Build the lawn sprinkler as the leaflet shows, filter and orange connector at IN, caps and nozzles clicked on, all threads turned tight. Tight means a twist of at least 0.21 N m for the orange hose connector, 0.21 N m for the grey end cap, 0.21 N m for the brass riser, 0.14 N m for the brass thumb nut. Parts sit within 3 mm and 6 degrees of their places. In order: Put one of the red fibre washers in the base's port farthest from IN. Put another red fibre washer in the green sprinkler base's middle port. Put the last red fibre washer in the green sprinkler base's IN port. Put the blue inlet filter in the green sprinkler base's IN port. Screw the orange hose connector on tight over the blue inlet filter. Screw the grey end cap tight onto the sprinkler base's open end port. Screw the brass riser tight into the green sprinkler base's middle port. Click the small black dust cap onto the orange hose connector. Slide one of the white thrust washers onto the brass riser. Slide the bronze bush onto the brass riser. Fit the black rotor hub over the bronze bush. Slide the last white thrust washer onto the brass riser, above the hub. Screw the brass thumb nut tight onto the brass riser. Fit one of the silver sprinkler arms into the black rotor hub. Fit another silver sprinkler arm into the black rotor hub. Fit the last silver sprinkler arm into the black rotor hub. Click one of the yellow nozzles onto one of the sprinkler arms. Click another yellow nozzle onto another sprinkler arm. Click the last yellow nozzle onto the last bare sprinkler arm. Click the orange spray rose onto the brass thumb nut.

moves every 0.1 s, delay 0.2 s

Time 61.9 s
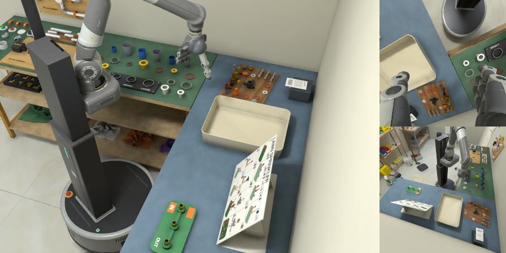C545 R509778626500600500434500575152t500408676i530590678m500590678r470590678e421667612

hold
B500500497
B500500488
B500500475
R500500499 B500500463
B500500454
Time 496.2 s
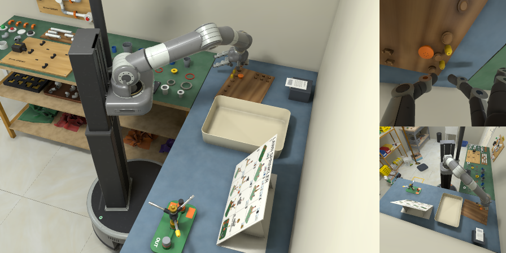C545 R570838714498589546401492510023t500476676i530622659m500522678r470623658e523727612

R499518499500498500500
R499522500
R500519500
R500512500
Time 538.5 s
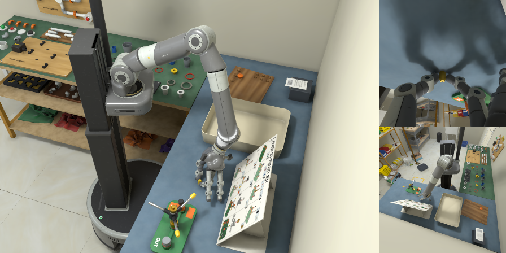C545 R515850512459589480539497408014t500480676i530625657m500517678r470625657e514708575

Rt500516493i500492506m500476489r500492506
R499496500t500511496i500492506m500484494r500492506
R499491500t500509497i500492506m500486495r500492505e495492499
R500485500i500492505r500492505e492488500
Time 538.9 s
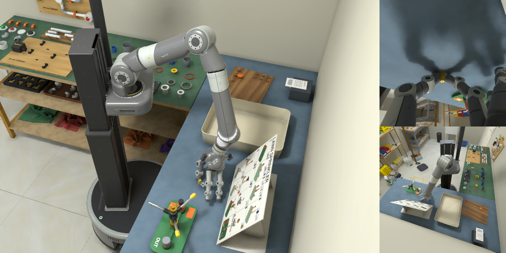C545 R515850512459589480539497408010t500481675i530618663m500515677r470617663e514708575

R500482500i500492505r500492505
R500487500i500492505r500492505
Ri500492505r500492505
Ri500492505r500492504
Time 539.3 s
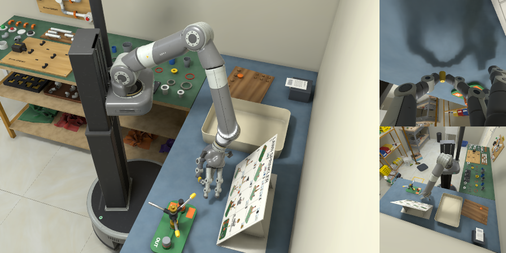C545 R515844512460589480539497408011t500481675i530608669m500516678r470608669e511703576

Ri500494503r500492504
R500499500
R500493500
R499484499i500498500r500498501
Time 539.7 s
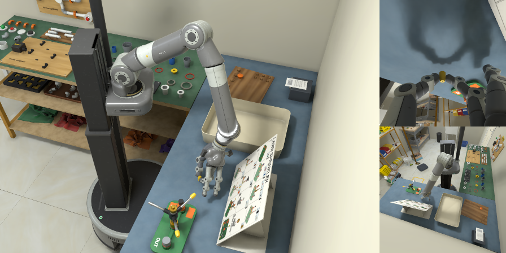C545 R515843512459589480539497408011t500481675i530599675m500516678r470599674e510703576

R493469495
R485456489i500497501
R475453482t500510496m500484493
R467457477500500499500t500513495m500480491
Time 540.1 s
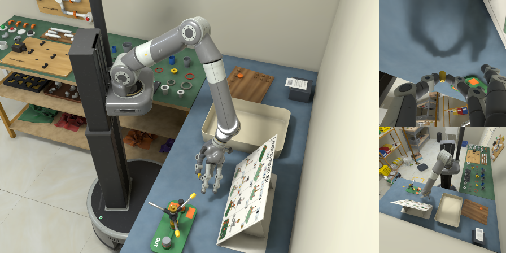C545 R514835511459589480539497408011t500481675i530596676m500516678r470595676e506697577

R461463473498503493500t500515494m500477490
R457468471497507486500t500514495m500479491r500499501
R457476472496511479500t500509497i500499501m500486495r500498501e448468492
R461483474496513474500t500510496m500484493e448473493
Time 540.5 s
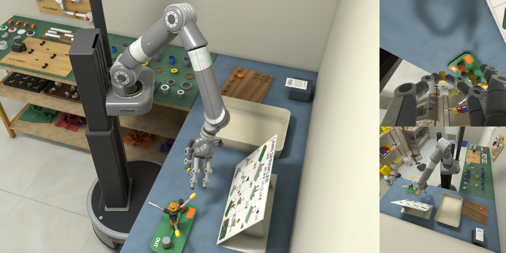C545 R500817501464591479538494408011t500481675i530594676m500515677r470595676e491683576

R466488477497513474500t500509496m500486494r500499500e451478491
R472492481498511478500t500511496i500500499m500483493e460486488
R477496484499508483500t500514495i500501499m500479491r500501499e467491487
R480498486500507484500t500511495i500500499m500482492e471495486
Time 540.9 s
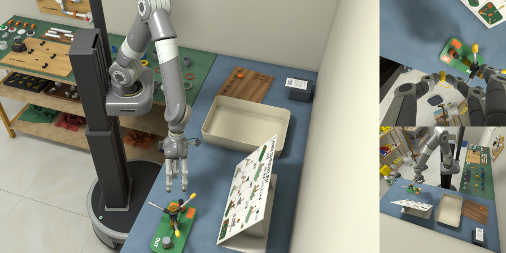C545 R484808490494597478515479403011t500481675i530594677m500515677r470593677e468670572

R479498486500508484500t500510496m500485493e474497486
R478498485501508483500t500512495i500501500m500481492e477499484
R477502485502508482500t500515494m500477490e482503478
R477505483503508481500t500517493m500474488e487508472
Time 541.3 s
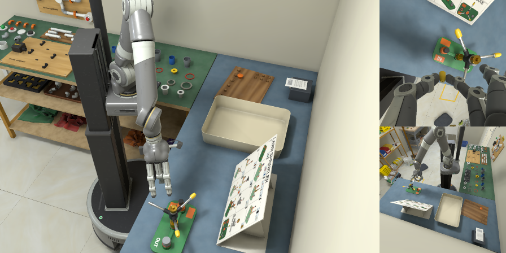C545 R474807483516596476497476403011t500481675i530593676m500515677r470594676e455668566

R477505482503508481500t500519492m500471486e492512468
R476506481503508480500t500521490m500469483e494516463
R476511480504508478500e489523453
R476516479505509476500
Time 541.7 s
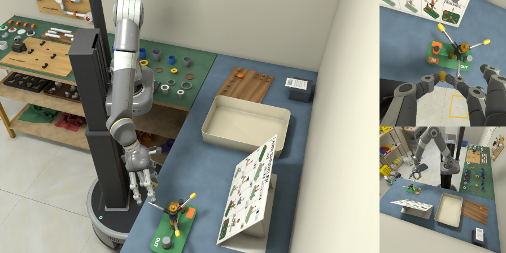C545 R464808476539589476479483404010t500481675i530595676m500515677r470594676e449671555

R477518480506509477500
R485516486505506482500
R494513493503503488500
R500507498502502494500t500518492i500499500m500472486
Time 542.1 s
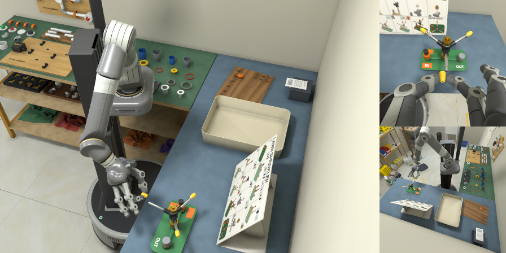C545 R454814467563574475464500407010t500482675i530595676m500515677r470594676e441683533

Rt500516493m500475488r500499501
Rt500510496i500497501m500484493r500497501
R500500501t500508497i500499501m500486494r500498501
R501501501r500499500
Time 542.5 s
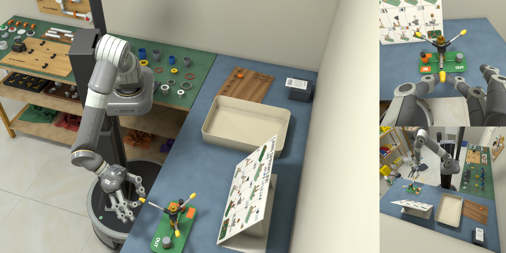C545 R452817465570567475461507408010t500482675i530594676m500515677r470594676e437689526

R504501501500501501500i500501500r500502500
R507502501500502502500
R509502499
R509502497
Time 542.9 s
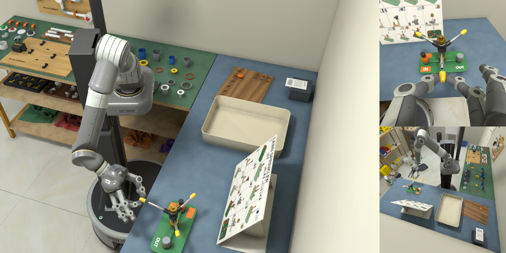C545 R453817465570567475460507408011t500481675i530593677m500515677r470593677e438688527

R508503497
R506502498
R504500499
hold
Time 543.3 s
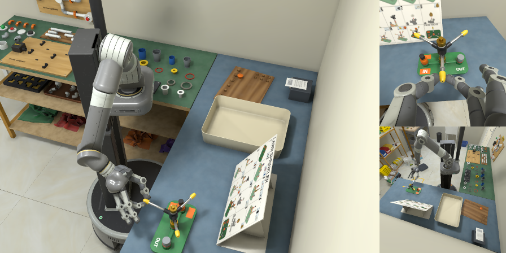C545 R457818465568568474459506409011t500481675i530593677m500515677r470594677e440688527

hold
hold
R502501499
R504502499
R506502498t500511496i500501499m500483493r500500499
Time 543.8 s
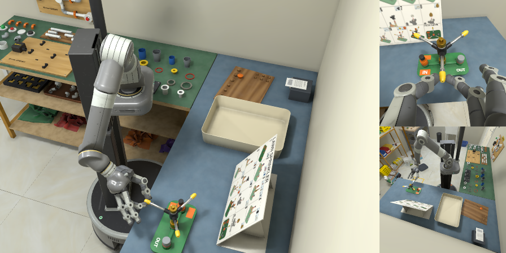C545 R458818464568568474459506409011t500481675i530593677m500515677r470594677e441688527

R506502498t500513495m500480491
R507502498t500515494m500477490
R507503498t500517493m500474488
Rt500519491m500471485
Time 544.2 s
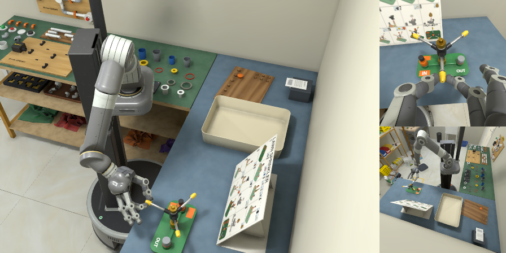C545 R459819464568568474459506409011t500481675i530594676m500515677r470594676e442689526

R504501499t500521490m500468483
hold
hold
Rt500520491
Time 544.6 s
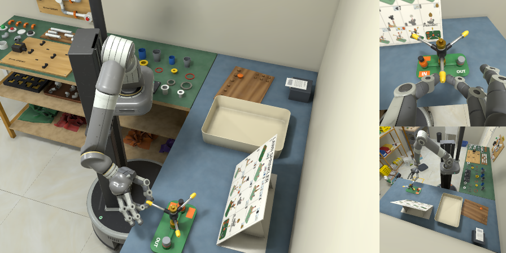C545 R460819463568568474459506409010t500482674i530594676m500515677r470594676e442689526

hold
R502501500
R501499502500501500500t500515494m500475489
R502499505502504504500t500505498m500491497
R505499508504508508500t500499500m500501500
R509499512507512512500t500498500m500502500
R511498514510516516500t500497500m500503500e528477537
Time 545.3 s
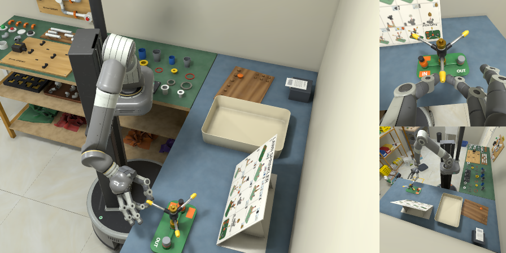C545 R460819464566570473456506410011t500482675i530594676m500515677r470594676e443688528

R512498514511516516500e526479537
R511498512510515514500i500502499m500502500r500502499
R510499510510514512500
R510499508510513511500i500504498r500504498
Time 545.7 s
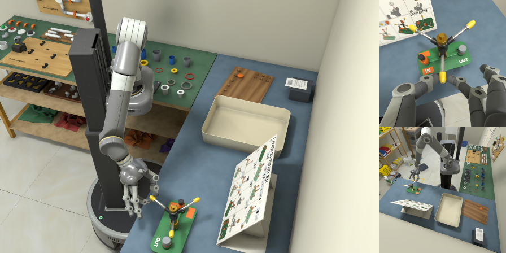C545 R464819470545585472437507422017t500479675i530594676m500519677r470594676e454679542

R510499507511513511500i500508496r500508497
R511499507512513510500i500507497r500507497
R512500506513513509500i500508496r500507496
R513500506513515509500i500504498
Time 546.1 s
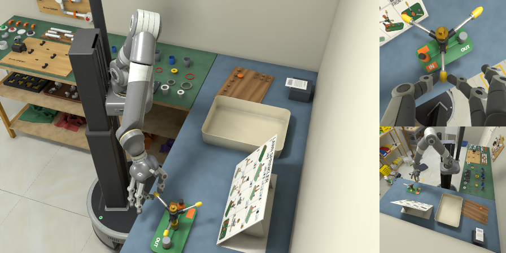C545 R468819474525594479422507438019t500478675i530598674m500520678r470598674e466678550

R519500509510523507500i500506497m500501500r500506496
R525499512505529504500
R523499510502525501500t500499500i500504497r500505498e523508518
R516500505501517500500i500505496r500506496e513505511
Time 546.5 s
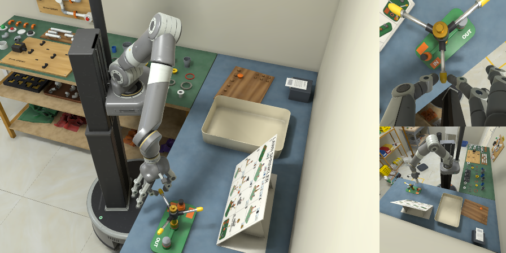C545 R474819477510599492407507463019t500478675i530606671m500520678r470605670e483685555

R507501501500509500500i500509494r500509494e506503505
Rt500499500i500510493r500509493
hold
Rt500499501i500503498r500505497
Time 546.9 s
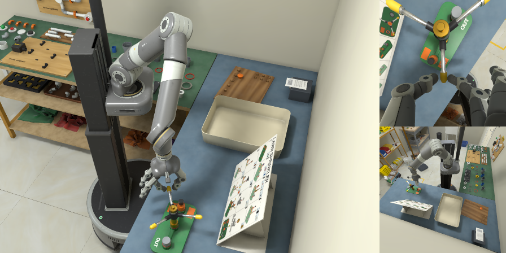C545 R482819480507599492401506490020t500477675i530613666m500521678r470612666e490687561

R500498500i500502498r500504497
R499489501i500504497m500501501r500504497
R499477504t500495500i500506495m500505500r500502498
R503466515500496501500t500490500m500510500r500505496
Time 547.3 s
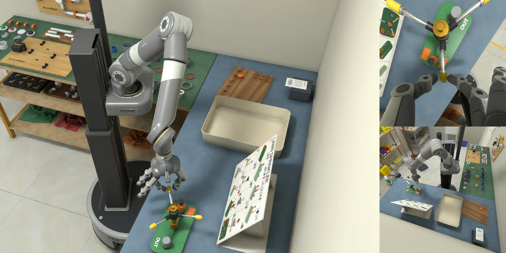C545 R482818480507599491401506490021t500476676i530618663m500521678r470622660e490687562

R508461528500492501500
R514469541500490502500i500502498
R518481548501489502500e471475539
R521490553501488502500e456473530
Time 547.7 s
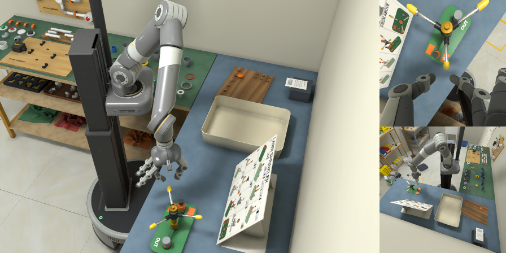C545 R483805486507599491401505484036t500469676i530624658m500529678r470623658e484678573

R523493557501487502500e445474521
R524495558500487502500e447480514
R525497557500488502500e458487512
R525499557501488502500e469492509
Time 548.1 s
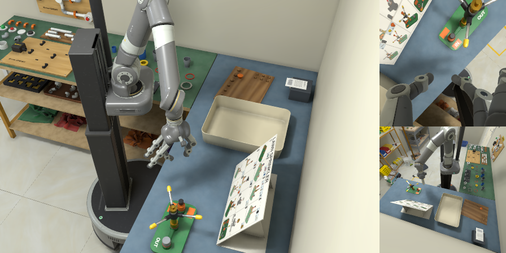C545 R493798512505600492406502465041t500466676i530625657m500531678r470625657e460665589

R525500558501487502500
R524501559501487502500
R524502559501487502500
R525503558501488501500
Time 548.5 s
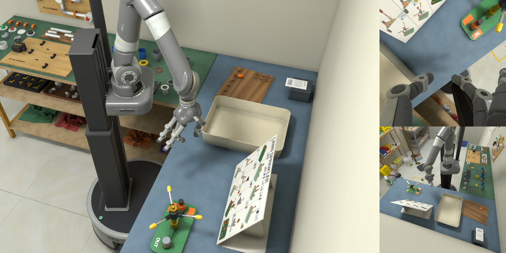C545 R503798534504600492414500449041t500466676i530625657m500531678r470625657e450662592

R525504559501488501500
R525505559502487502500
R525505558502487502500
R526506558501487501500
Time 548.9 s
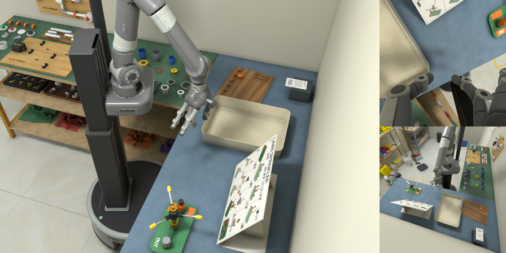C545 R515799560502600493425497434041t500466676i530625657m500531678r470625657e448662595

R525507558501487501500
R525507558502487501500
R526508558502487501500
R526509558502488501500
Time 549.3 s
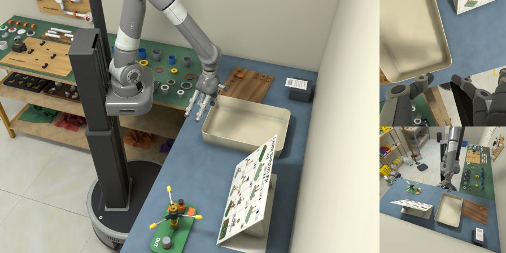C545 R526802586501600494440495420041t500466676i530625657m500531678r470625657e456664605

R526509558502488501500
R526510558502488501500
R526510557502489501500
R526511557502492500500
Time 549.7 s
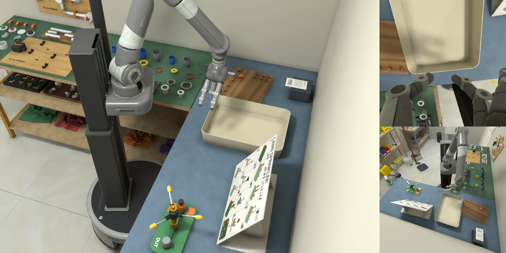C545 R537806612499600495456495410041t500466676i530625657m500531678r470625657e466669617

R526512557501495499500
R526513557
R526513557
R526514556501500500500
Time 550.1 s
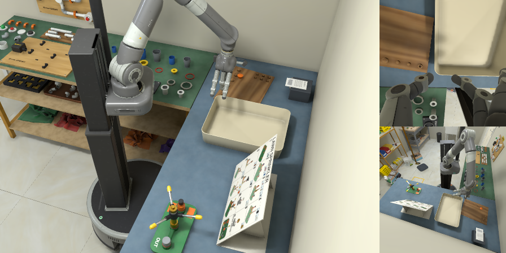C545 R549810637499600496468495405041t500466676i530625657m500531678r470625657e475678630

R526515556
R526517556
R526519555
R526521554
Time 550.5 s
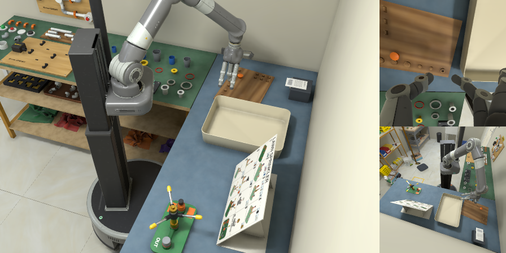C545 R560817663498600496469495405041t500466676i530625657m500531678r470625657e483691644

R525523553
R524527550
R522531545
R517530533
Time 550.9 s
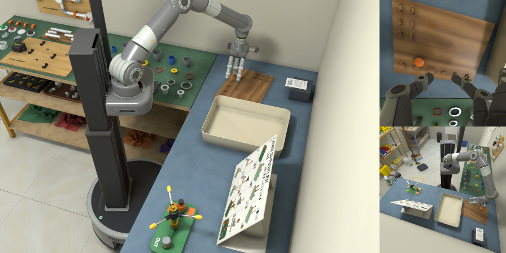C545 R571825687498600495469495405041t500466676i530625657m500531678r470625657e492711655

R511525518
R506515506
R503506500
hold
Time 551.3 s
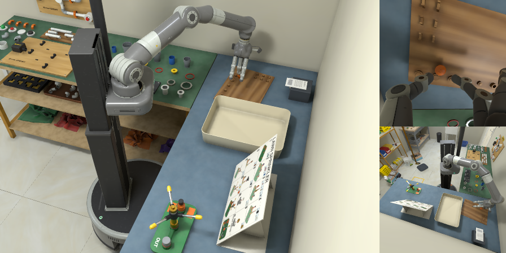C545 R577838703498600495469495405041t500466676i530625657m500531678r470625657e499732661

hold
hold
hold
R501499500
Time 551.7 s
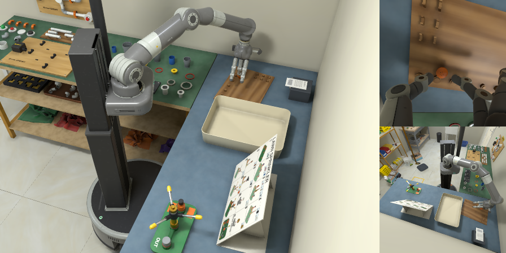C545 R578840703499600496469496405041t500466676i530625657m500531678r470625657e499733661

R501499499
R501499499
hold
hold
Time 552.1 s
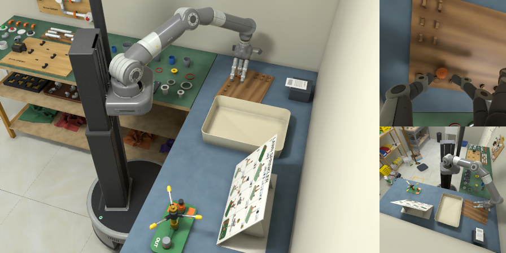C545 R578839703499600496469496405041t500466676i530625657m500531678r470625657e499733660

hold
R499503500
R498506501
R497514501
R498519500
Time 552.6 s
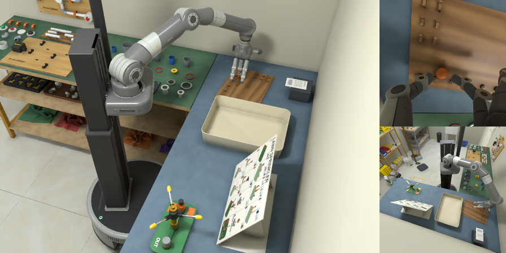C545 R578840703499600496469496405041t500466676i530625657m500531678r470625657e500733660

R499516500
R501509500
hold
hold
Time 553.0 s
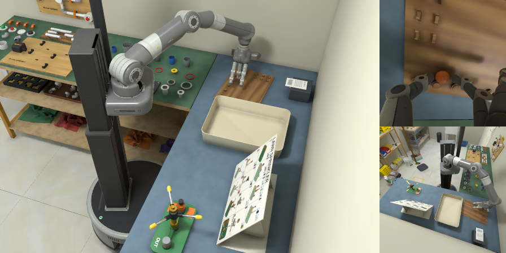C545 R578847703499600496469496405041t500466676i530625657m500531678r470625657e500737661

Rt500504500m500496500
Rt500505500
Rm500496500
Rt500505500m500496500
Rt500505500m500496500
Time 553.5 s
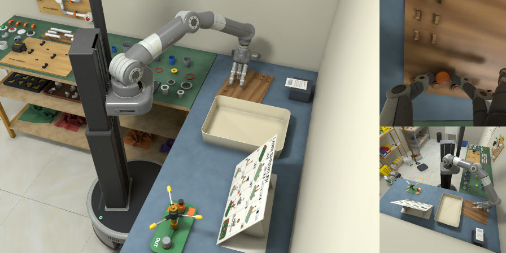C545 R578847703499600496469496405037t500469676i530625657m500529678r470625657e500738661

Rt500505500m500496500
Rt500502499i500499501m500496499r500498501
Rt500505498i500494505m500490497r500495504
Rt500508497i500493506m500485495r500493506
R499497499i500493506r500492506
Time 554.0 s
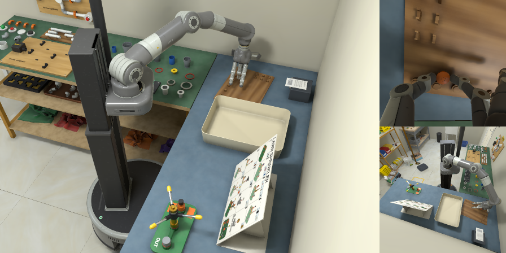C545 R578847703499600496469496405031t500473676i530624657m500527678r470624658e500738661

R499491499t500510497i500492506m500485495r500492506
R500484500i500492506r500492506
R501481501i500492506r500492505
R500487500i500492505r500492505
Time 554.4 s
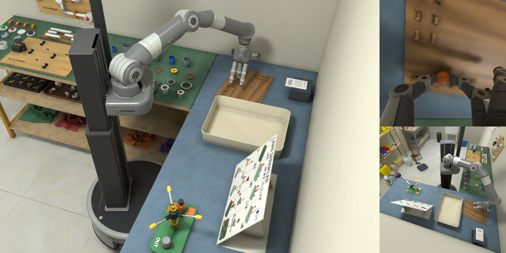C545 R578845703499600496469496405029t500473676i530615665m500525678r470615665e500736661

Ri500492505r500492505
Ri500493504r500492505
Ri500493504r500492505
R500498499i500494503r500491504
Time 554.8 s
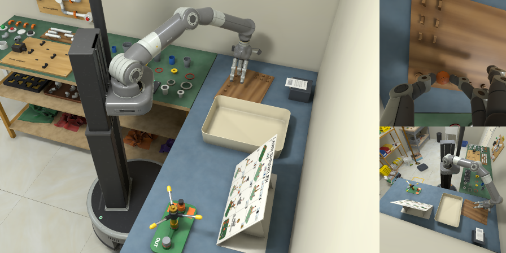C545 R578840703499600496469496405029t500473676i530606671m500525678r470606671e499733661

R499492497
R497484492i500496502r500495502
R492474478i500496502
R488467464
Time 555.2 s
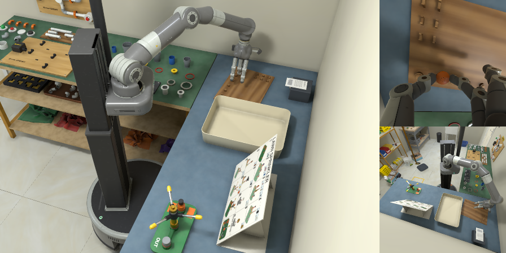C545 R577838702499600496469496405029t500473676i530599674m500525678r470596675e499732661

R484468454
R482473448
R481476446
R480478445
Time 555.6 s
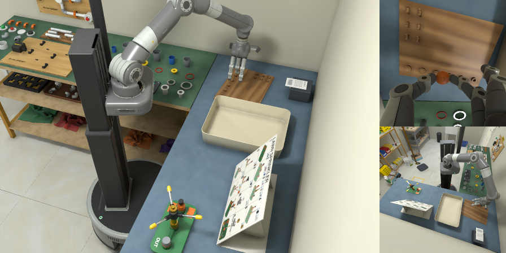C545 R571825686499600497469497405029t500473676i530596676m500525678r470595676e493712655

R480481444
R480483443
R481484442
R480484443
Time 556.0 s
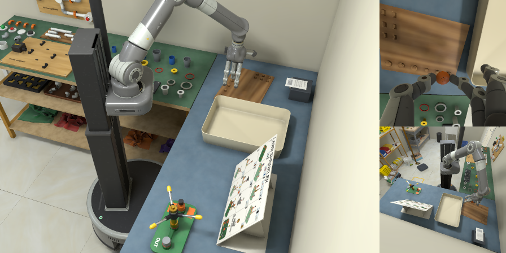C545 R562816662499600497469497405029t500473676i530596676m500525678r470594676e485693644

R480485443
R480486443
R480487442
R481488442
